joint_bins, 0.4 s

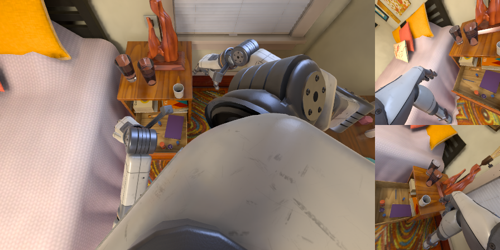R joints -49 41 37 115 60 -48 -11, 280 -408 649, 0 0 -100, 100 0 0, 72, tips 15 -12 123, 15 106 124, 6 44 75, -10 40 67, -22 39 60. L joints 5 -1 -59 113 -27 -95 52, 319 -64 656, 0 0 -100, -100 0 0, 96, tips 15 12 123, 21 -106 124, 4 -106 125, -13 -107 122, -28 -104 102. Torso joints 688. Head -50 69. Camera 76 -43 1187, 23 -28 -93, -77 -64 0

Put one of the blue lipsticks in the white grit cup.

127 128 130 130 129 126 129 190 128 128 128 128 128 128 128 128 128 128 128 128 128 128 128 128 127 128 129 128 126 127 255 128 128 128 128 128 128 128 128 128 128 128 128 128 128 128 106 128 128
